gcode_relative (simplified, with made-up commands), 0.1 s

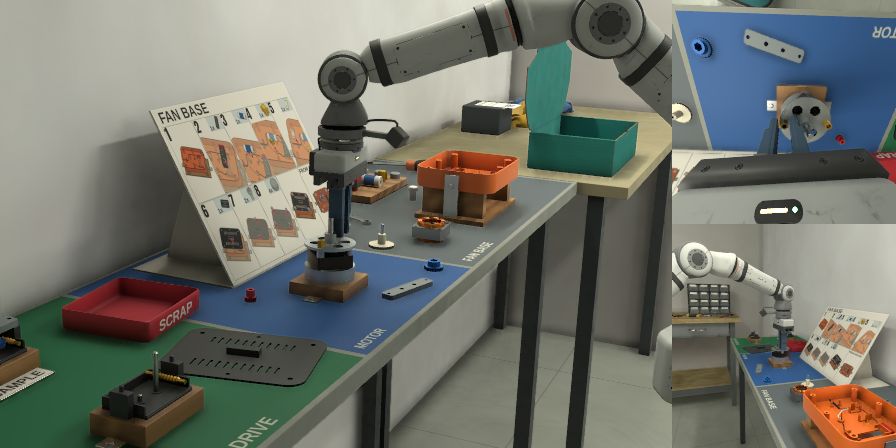R 571 417 89, 0 0 -100, -39 92 0, 16. Camera -414 1533 498, 64 -72 -26, -74 -67 2

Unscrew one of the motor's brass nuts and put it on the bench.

G91 G1 X0.4 Y0.1 Z0.0 A-0.2 B0.1 C-12.1 S15.5
